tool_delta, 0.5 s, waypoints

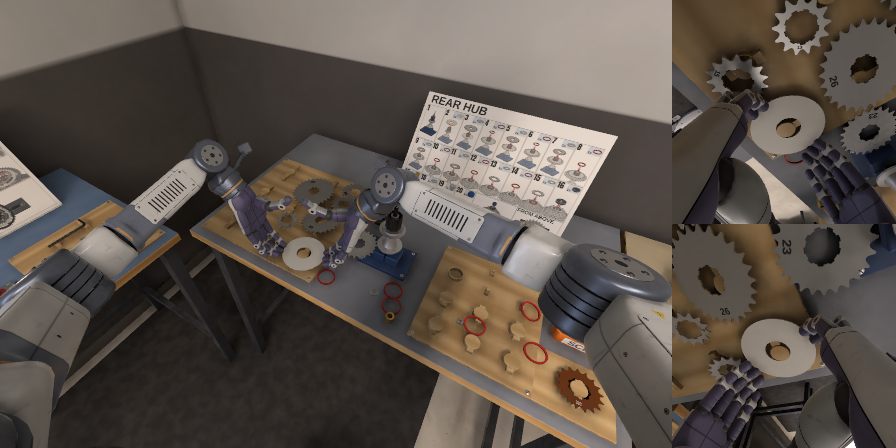R -55 501 471, -97 23 7, 22 97 -3, 96, tips 15 -36 107, 21 130 106, 3 132 107, -13 131 104, -30 123 85. L -102 502 484, 91 21 -36, 19 -98 -8, 96, tips 15 36 106, 21 -131 106, 3 -132 107, -13 -131 104, -30 -124 85. Base. Head 13 45. Camera 596, 0 71 70, 100 0 0

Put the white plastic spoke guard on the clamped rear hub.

R500473496502500499500t500500500i500499501m501498501r500500500l500501498 L501525497499500500500t499500501i500502502m501504502r500500500l500499499 B500500500
